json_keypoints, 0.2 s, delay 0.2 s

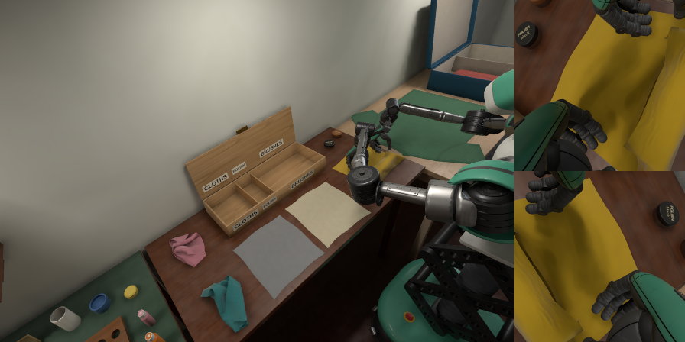R 521 -188 852, -43 -22 -88, 79 39 -48, 29, tips 15 25 125, 21 69 125, 4 69 125, -12 69 122, -28 71 109. L 503 0 852, -45 21 -87, -79 37 50, 29, tips 15 -25 124, 21 -69 125, 4 -69 125, -13 -70 122, -28 -71 109. Base. Camera 17 835 1692, 66 -39 -65, -61 -78 -15
{"right": {"points": [571.6, -161.9, 957.9, 501.2, -197.9, 864.3, 539.9, -178.5, 840.7], "thumb": [14.8, 24.8, 124.5], "index": [21.0, 69.3, 125.2], "middle": [3.8, 69.0, 125.1], "ring": [-12.4, 69.1, 121.9], "little": [-27.7, 71.3, 109.1]}, "left": {"points": [557.5, -25.2, 956.3, 484.1, 9.3, 864.5, 522.6, -8.7, 840.0], "thumb": [14.7, -25.0, 124.4], "index": [21.1, -69.1, 125.3], "middle": [3.9, -69.1, 125.2], "ring": [-12.7, -69.9, 121.6], "little": [-27.6, -71.1, 109.3]}, "base": [0.0, 0.0, 0.000]}

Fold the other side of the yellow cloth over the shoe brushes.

{"right": {"points": [566.0, -173.6, 987.4, 503.3, -205.4, 885.9, 551.6, -181.1, 865.0], "thumb": [14.8, 21.1, 124.5], "index": [21.1, 73.2, 125.3], "middle": [3.8, 73.4, 125.1], "ring": [-12.4, 75.0, 121.9], "little": [-27.7, 74.5, 109.1]}, "left": {"points": [555.4, -14.7, 984.8, 489.1, 16.7, 885.4, 538.2, -6.3, 862.8], "thumb": [14.7, -20.7, 124.3], "index": [21.1, -74.2, 125.3], "middle": [3.9, -73.5, 125.3], "ring": [-12.7, -73.7, 121.6], "little": [-27.5, -75.1, 109.4]}, "base": [0.0, -0.1, 0.000]}
